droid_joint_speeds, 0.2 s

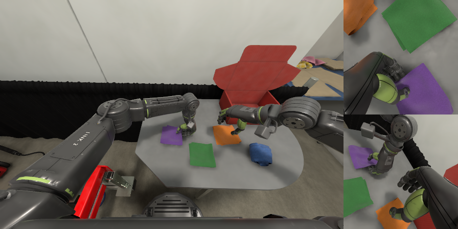R joints 41 80 -38 135 74 -57 18, 388 -238 963, 8 5 -100, 81 57 10, 50, tips 15 14 125, 21 79 125, 4 79 125, -13 80 122, -28 81 110. L joints 77 -3 -95 64 81 -79 -25, 457 -55 807, 2 57 -82, 5 82 57, 24, tips 15 -27 124, 21 -66 125, 4 -65 125, -13 -65 122, -28 -67 109. Torso joints 393. Base. Head 0 48. Camera 101 -3 1361, 67 0 -74, 0 -100 0

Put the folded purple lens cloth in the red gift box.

[0.00, 0.00, 0.00, 0.00, 0.00, 0.00, 0.00, 0.49, 0.000, 0.000, 0.000, 0.000, 0.000, 0.000, 0.000, 0.000, 0.000, 0.000, 0.000, 0.000, 0.000, 0.000, 0.000, -0.01, 0.04, 0.00, 0.05, -0.01, 0.01, 0.01, 0.77, 0.000, 0.015, 0.000, 0.000, 0.012, 0.000, 0.000, 0.015, 0.000, 0.000, 0.017, 0.000, 0.000, 0.016, 0.000, 0.000, 0.000, 0.000, 0.00, 0.00, 0.00]
